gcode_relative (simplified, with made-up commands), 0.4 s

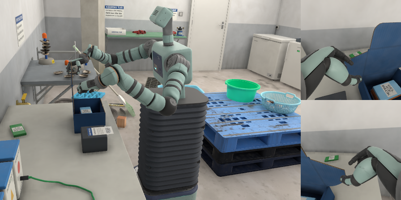R 611 -22 230, 13 76 -64, 99 -17 0, 21, tips 12 16 104, 13 63 105, 6 37 62. L 562 346 242, 9 -71 -70, -99 -13 0, 21, tips 13 -16 104, 13 -62 105, 5 -36 62. Base. Camera 622 1556 668, -28 -89 -36, -96 28 6

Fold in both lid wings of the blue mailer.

T1 G91 G1 X0.1 Y0.4 Z0.0 A0.0 B0.0 C0.0 S21.0
T2 G91 G1 X39.9 Y41.0 Z-6.1 A-3.9 B-0.2 C2.6 S21.4
